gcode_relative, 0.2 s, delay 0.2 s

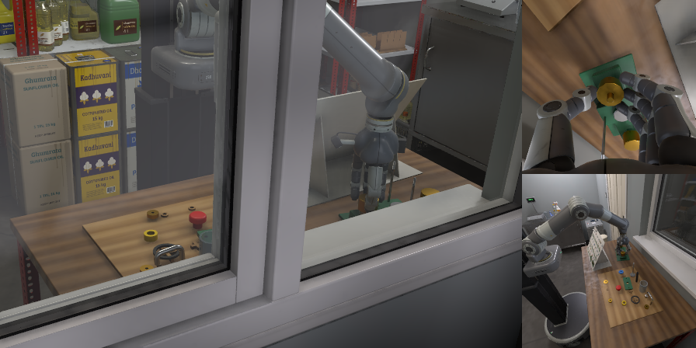R 719 93 900, 0 0 -100, -81 59 0, 42, tips 0 -32 176, 30 26 177, 0 34 178, -30 26 177. Base. Camera 1800 -945 1641, -75 51 -43, 54 84 6

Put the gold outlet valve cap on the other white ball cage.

G91 G1 X-1.0 Y-0.3 Z-0.2 A0.1 B0.1 C-22.9 S27.2
